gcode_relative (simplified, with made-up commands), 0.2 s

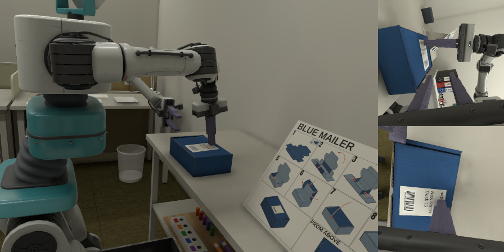R 566 59 94, 18 0 -98, 98 -1 18, 0. L 470 188 140, -6 -100 -7, 0 -7 100, 44. Base. Camera 1 -867 447, 43 86 -27, 90 -42 8

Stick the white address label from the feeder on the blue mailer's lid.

T1 G91 G1 X-15.4 Y0.1 Z-3.8
T2 G91 G1 X-6.2 Y33.6 Z21.8 A0.0 B0.0 C0.0 S70.9
